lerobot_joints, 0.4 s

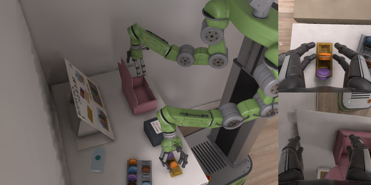R joints 40 -21 91 49 106 164 -24, 386 -450 99, 0 0 -100, 0 100 0, 126, tips 18 -74 147, 18 74 147, -18 74 147, -18 -74 147. L joints -18 -13 72 49 91 144 -56, 500 191 40, 6 51 -86, 99 -12 0, 51, tips 18 33 147, 18 -33 147, -18 -31 146, -18 32 146. Torso joints 616. Base. Camera 930 678 1192, -31 -62 -72, -89 45 0
{"right_j1.pos": 39.6, "right_j2.pos": -21.4, "right_j3.pos": 90.6, "right_j4.pos": 48.9, "right_j5.pos": 105.7, "right_j6.pos": 164.1, "right_j7.pos": -24.0, "right_grip.pos": 100, "right_thumb_x.pos": 18.4, "right_thumb_y.pos": -73.8, "right_thumb_z.pos": 146.7, "right_index_x.pos": 18.4, "right_index_y.pos": 73.6, "right_index_z.pos": 146.7, "right_middle_x.pos": -18.4, "right_middle_y.pos": 73.6, "right_middle_z.pos": 146.7, "right_ring_x.pos": -18.4, "right_ring_y.pos": -73.6, "right_ring_z.pos": 146.7, "left_j1.pos": -18.4, "left_j2.pos": -13.3, "left_j3.pos": 71.5, "left_j4.pos": 48.9, "left_j5.pos": 90.8, "left_j6.pos": 143.6, "left_j7.pos": -56.0, "left_grip.pos": 40, "left_thumb_x.pos": 18.4, "left_thumb_y.pos": 33.4, "left_thumb_z.pos": 147.0, "left_index_x.pos": 18.4, "left_index_y.pos": -33.2, "left_index_z.pos": 147.0, "left_middle_x.pos": -18.4, "left_middle_y.pos": -31.5, "left_middle_z.pos": 145.9, "left_ring_x.pos": -18.4, "left_ring_y.pos": 31.6, "left_ring_z.pos": 146.0, "t1.pos": 615.6, "forward.pos": 0.0, "left.pos": 0.0, "turn_left.pos": 0.0}

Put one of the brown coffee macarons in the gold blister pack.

{"right_j1.pos": 39.7, "right_j2.pos": -21.4, "right_j3.pos": 90.6, "right_j4.pos": 48.9, "right_j5.pos": 105.7, "right_j6.pos": 164.1, "right_j7.pos": -24.0, "right_grip.pos": 100, "right_thumb_x.pos": 18.4, "right_thumb_y.pos": -73.8, "right_thumb_z.pos": 146.7, "right_index_x.pos": 18.4, "right_index_y.pos": 73.6, "right_index_z.pos": 146.7, "right_middle_x.pos": -18.4, "right_middle_y.pos": 73.6, "right_middle_z.pos": 146.7, "right_ring_x.pos": -18.4, "right_ring_y.pos": -73.6, "right_ring_z.pos": 146.7, "left_j1.pos": -18.5, "left_j2.pos": -14.1, "left_j3.pos": 78.8, "left_j4.pos": 45.3, "left_j5.pos": 86.4, "left_j6.pos": 148.3, "left_j7.pos": -61.8, "left_grip.pos": 39, "left_thumb_x.pos": 18.4, "left_thumb_y.pos": 32.4, "left_thumb_z.pos": 147.0, "left_index_x.pos": 18.4, "left_index_y.pos": -32.3, "left_index_z.pos": 147.0, "left_middle_x.pos": -18.4, "left_middle_y.pos": -32.4, "left_middle_z.pos": 145.9, "left_ring_x.pos": -18.4, "left_ring_y.pos": 32.6, "left_ring_z.pos": 146.9, "t1.pos": 615.7, "forward.pos": 0.0, "left.pos": 0.0, "turn_left.pos": 0.0}
